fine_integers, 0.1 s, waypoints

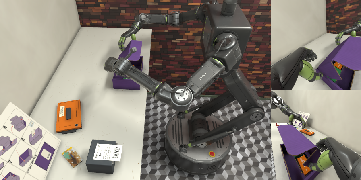R 540 -94 946, -5 56 -82, 80 51 30, 55, tips 16 12 124, 21 82 125, 4 81 125, -12 82 122, -27 84 110. L 572 142 972, -10 -52 -85, -84 50 -21, 53, tips 16 -13 124, 21 -81 125, 4 -81 125, -13 -82 121, -27 -83 109. Base. Camera 360 1105 1711, 9 -73 -68, -99 -10 -2
54022,-9382,94636,-12155,-24509,-7229,5499,1595,1166,12425,2118,8199,12545,367,8132,12536,-1225,8169,12158,-2724,8373,10953,57177,14241,97191,12847,-24054,6130,5322,1590,-1287,12427,2132,-8071,12525,360,-8145,12511,-1278,-8196,12122,-2747,-8326,10930,0,0,0

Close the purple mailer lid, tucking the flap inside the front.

53987,-9384,94512,-12168,-24508,-7206,5119,1700,1339,12431,2113,7744,12543,368,8116,12533,-1232,8264,12133,-2730,8387,10950,56554,13881,100918,15177,-24339,4846,5244,1533,-1323,12429,2136,-8087,12523,360,-8077,12511,-1275,-8224,12132,-2755,-8351,10929,58,-61,2
